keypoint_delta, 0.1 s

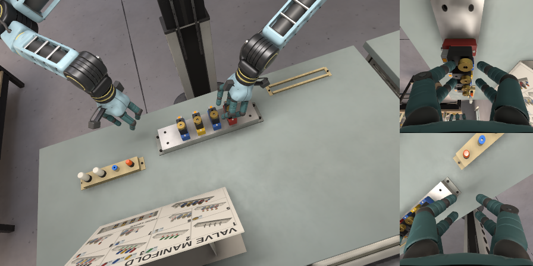R -305 592 347, 0 100 0, -94 0 35, 33, tips 18 -24 131, 19 25 131, -19 25 131, -19 -24 131. L -4 643 393, -40 91 -12, 28 -1 -96, 36, tips 19 26 131, 19 -26 131, -19 -26 131, -19 26 131. Base. Camera 763, -12 89 43, 99 14 0

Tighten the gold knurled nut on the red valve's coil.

R500500500i500499500m500500500r500500500 L487501519564499465501499434t500500500i500500500m500501500r500500500 B500500500
